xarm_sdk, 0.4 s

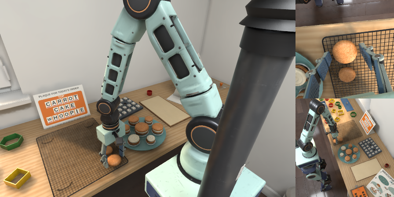R 341 153 40, 1 0 -100, -16 99 0, 74. Base. Camera -157 360 647, 69 -53 -50, -59 -80 3
arm.set_servo_cartesian([340.7, 153.0, 39.6, -179.7, 0.7, -170.5])
arm.set_gripper_position(453)
base.move(0.0, 0.0, 0.0)

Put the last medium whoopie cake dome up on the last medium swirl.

arm.set_servo_cartesian([340.9, 153.0, 39.6, -179.6, 0.7, -170.5])
arm.set_gripper_position(304)
base.move(0.0, -0.1, 0.0)
